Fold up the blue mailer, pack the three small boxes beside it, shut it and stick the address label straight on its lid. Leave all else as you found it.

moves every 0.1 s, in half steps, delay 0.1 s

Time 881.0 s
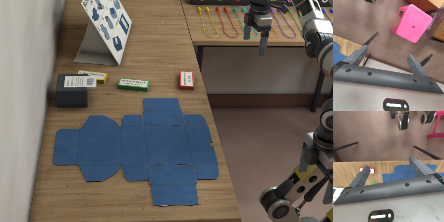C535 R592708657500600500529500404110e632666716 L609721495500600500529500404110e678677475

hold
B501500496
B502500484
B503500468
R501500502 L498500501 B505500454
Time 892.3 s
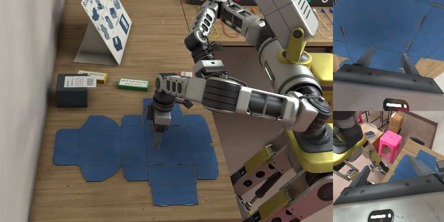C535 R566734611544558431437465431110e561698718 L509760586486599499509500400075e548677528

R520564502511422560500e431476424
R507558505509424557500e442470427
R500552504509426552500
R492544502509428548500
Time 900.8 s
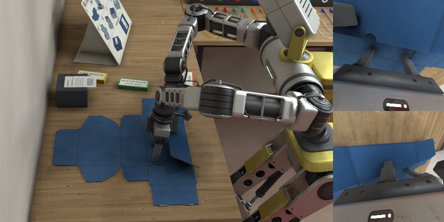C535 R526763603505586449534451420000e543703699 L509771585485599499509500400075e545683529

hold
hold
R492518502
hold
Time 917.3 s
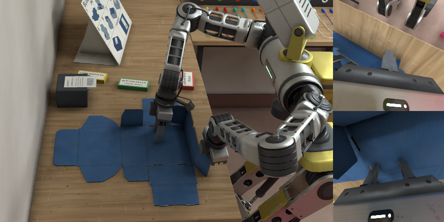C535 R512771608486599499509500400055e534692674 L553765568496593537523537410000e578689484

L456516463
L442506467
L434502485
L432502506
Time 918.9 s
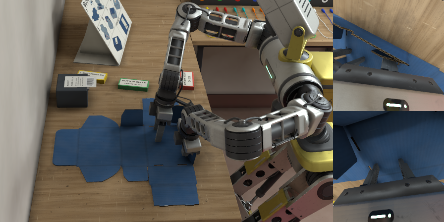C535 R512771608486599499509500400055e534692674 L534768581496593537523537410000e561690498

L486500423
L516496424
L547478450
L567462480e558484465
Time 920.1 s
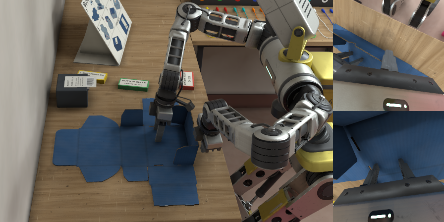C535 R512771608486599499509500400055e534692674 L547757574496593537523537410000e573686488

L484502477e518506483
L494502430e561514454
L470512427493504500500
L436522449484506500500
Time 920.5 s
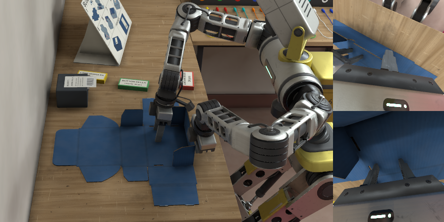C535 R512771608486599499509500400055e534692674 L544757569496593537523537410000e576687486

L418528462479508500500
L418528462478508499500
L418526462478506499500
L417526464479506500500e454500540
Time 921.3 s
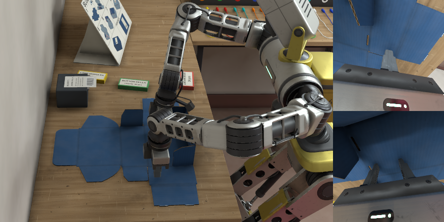C535 R512771608486599499509500400055e534692674 L510768551500600509513509401000e559689500

L453516478489504501500
L484506493
hold
hold
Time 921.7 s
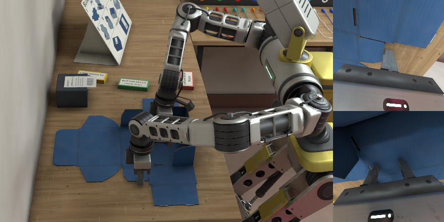C535 R512771608486599499509500400055e534692674 L500771547500600500510500400000e554691506

hold
L497506499
L498510501
L498510508499500498500
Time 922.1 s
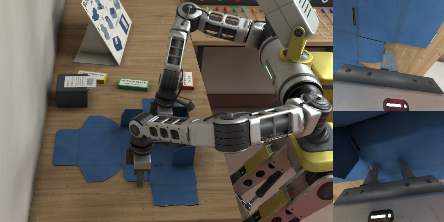C535 R512771608486599499509500400055e534692674 L499772547499600500510500400000e554691506

L497502515
L497492515
L499482510
L498474513
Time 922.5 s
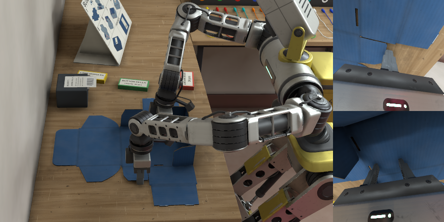C535 R512771608486599499509500400055e534692674 L499771548500600499510499401000e553691508

L497472515
L497470518
L497474518
L499494498
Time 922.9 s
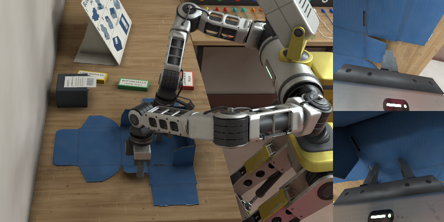C535 R512771608486599499509500400055e534692674 L499764550500600499510499401000e553689508

L500518477e510502485
L501538474
L499544489
L498534508
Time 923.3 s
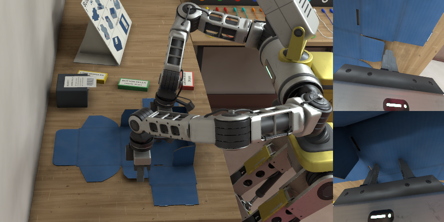C535 R512771608486599499509500400055e534692674 L500769547500600500510500400000e554689507

L495512519
L497486518
L497466518
L495456528
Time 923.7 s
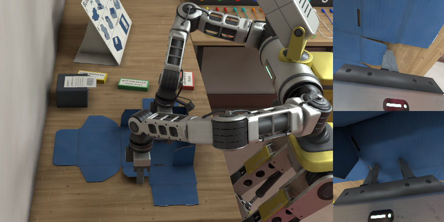C535 R512771608486599499509500400055e534692674 L499769549500600499510499401000e553691508

L494454538503500501500
L492460555513500502500
L492474567523500503500
L492494571529500502500
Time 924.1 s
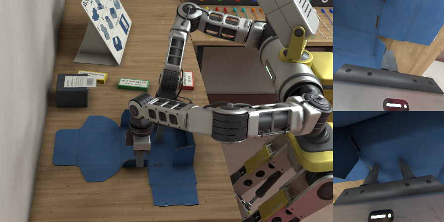C535 R512771608486599499509500400055e534692674 L498760558499600505510505401000e552687510

L492506567529500502500e495518503
L493520560532500503500e496528498
L493530552532500503500e497538495
L493542541524500502500e498540497
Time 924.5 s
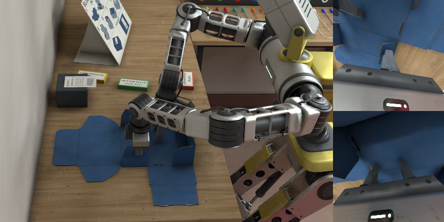C535 R512771608486599499509500400055e534692674 L497762572497596527509528404000e551691511

L495546531517500502500e497534502
L497530515e496518505
L499506503e500502500
L499480487493500500500
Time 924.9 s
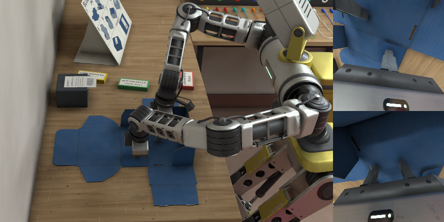C535 R512771608486599499509500400055e534692674 L496769577496593537509537408000e551698511

L501460469485500497500
L502458455476500498500
L502468448470500496500
L496472449474500492500
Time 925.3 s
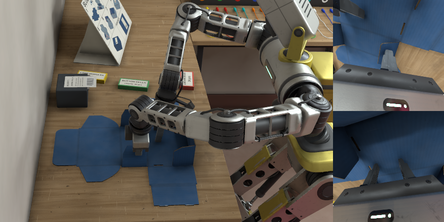C535 R512771608486599499509500400055e534692674 L497761570497597524509524403000e551692511

L486472455480502486500
L472472475485502478500
L463474496487502473530
L468486512488502475500
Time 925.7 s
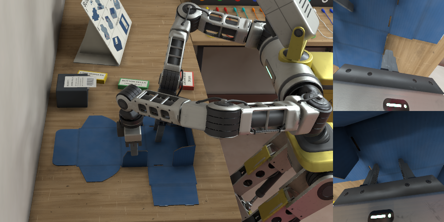C535 R512771608486599499509500400055e534692674 L493754562510599510510509401000e549688517

L471498519491502480500
L474504519492500482500
L482504513494500490500
hold
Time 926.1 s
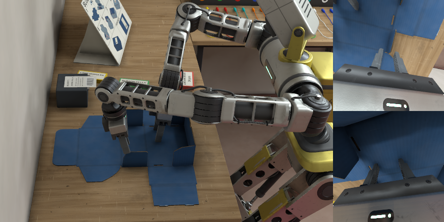C535 R512771608486599499509500400055e534692674 L488753567526597503510501400030e542693539

hold
L497502499
hold
L502514499
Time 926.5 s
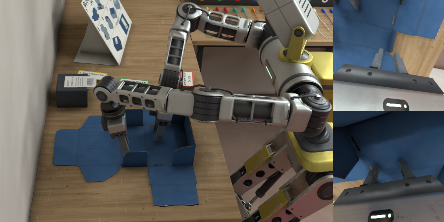C535 R512771608486599499509500400055e534692674 L487753567525597503510500400030e541694542

L506530499
L507538500
L507536500
L504526500
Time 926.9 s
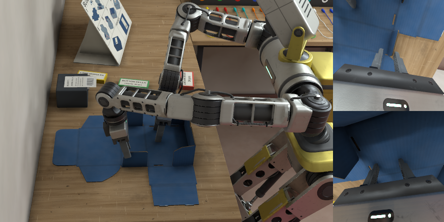C535 R512771608486599499509500400055e534692674 L489759567525597503510500400030e541696539

hold
hold
L497502499500500500497
hold
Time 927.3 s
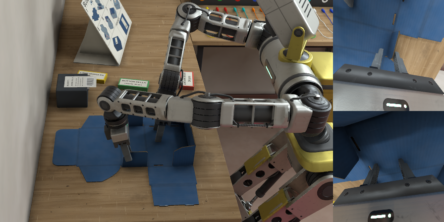C535 R512771608486599499509500400055e534692674 L490761567525597502510500400030e541697538

L498502501499500498497
hold
L498502501502502499497
hold
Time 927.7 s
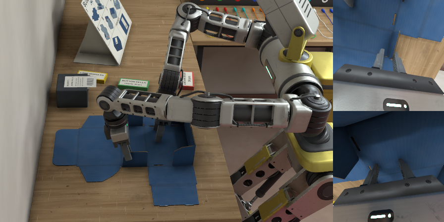C535 R512771608486599499509500400055e534692674 L490761567526597502510500400021e541697539

L499502498500500500497
hold
L497502499500500500497
hold
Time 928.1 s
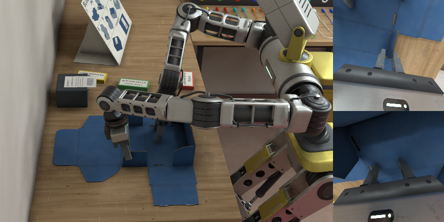C535 R512771608486599499509500400055e534692674 L490761567525597502509500400015e541697538

L498502501500500500497
hold
L497500499500500500497
hold
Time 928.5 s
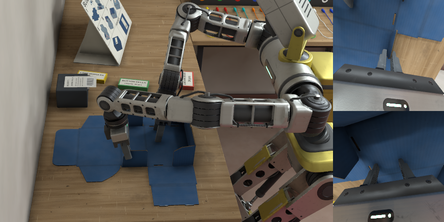C535 R512771608486599499509500400055e534692674 L490761567525597502509500400008e541697538

L498502501500500500497
hold
hold
hold
L507492500500500512497
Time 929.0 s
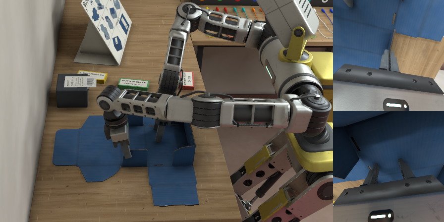C535 R512771608486599499509500400055e534692674 L489761566525597502509500400002e541697538

L517482502498500524500
L527476503498500529500
L532474504498500529507e532440435
L538474506500502528500
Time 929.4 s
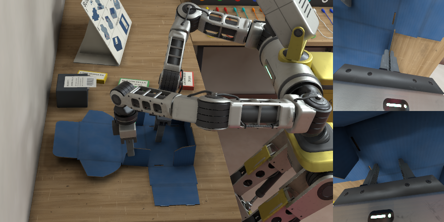C535 R512771607486599498510500401055e534692674 L492758566508600500510499400002e545689526

R498522504 L542478508500502528500
L545484511498502529500
L547488510498502529500
L553496511500502516500
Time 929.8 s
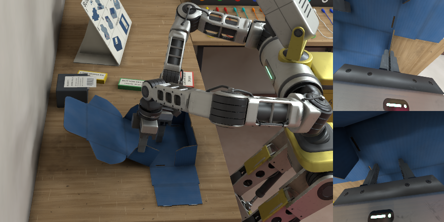C535 R512771607487599498511500401055e534692674 L500754567482598497511499401003e553678515

L558506513503504498507
L560520512504504486500
L555534512503502482500
L540548509503502485500e492516502
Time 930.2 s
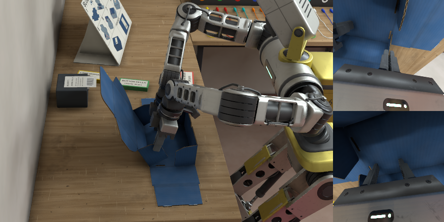C535 R512771607487599498511500401055e534692674 L512755568476597497511499401003e556674511

L515562505e484526509
L497570502e482534508
L489572501e482536508
L488564500
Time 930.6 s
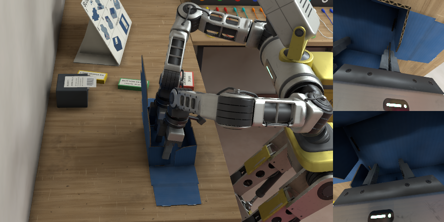C535 R512771607486599498510500400055e534692674 L518764569482598498511500401003e554678512

L491548500
L493536500
hold
hold
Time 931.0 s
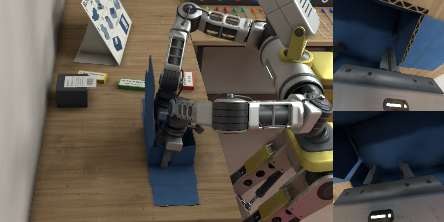C535 R512771607486599498509500400055e534692674 L517771569482598498510500401003e552682513

L493524500499502498490
R499516503
R505490501 L493520500
R510456501501498497476 L493518500
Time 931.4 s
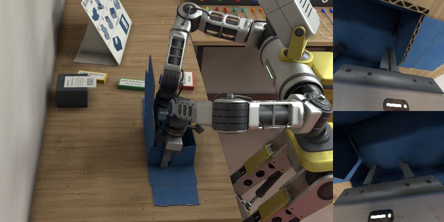C535 R512771607486599499509500400055e534692674 L517771569482598498510500401003e552682513

R518420503498500497500 L495516499500502500500
R527410515497500495460
R523424540496500493469
R513446566496500493500e534474575
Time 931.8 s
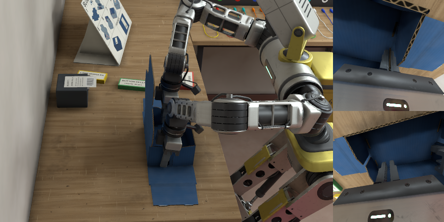C535 R517754610489599497510498401000e536685679 L517771569482598498510500400002e552682513

R501476587496500493500e540492586
R491502597496500493500e542512586
R486522600499500494500e543522579
R485534598501500495500e540526567
